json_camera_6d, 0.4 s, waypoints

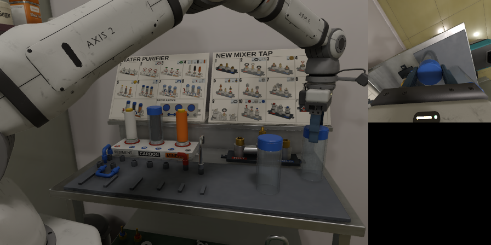R 344 31 635, 4 97 25, -57 23 -79, 57. Camera 343, -4 -97 -25
{"arm": {"position": [0.344, 0.031, 0.635], "rotation": [0.819, 0.115, -0.562, -0.573, 0.226, -0.788], "gripper": 0.057}}

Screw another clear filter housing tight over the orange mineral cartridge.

{"arm": {"position": [0.239, -0.050, 0.693], "rotation": [0.987, 0.000, -0.161, -0.156, 0.251, -0.955], "gripper": 0.047}}
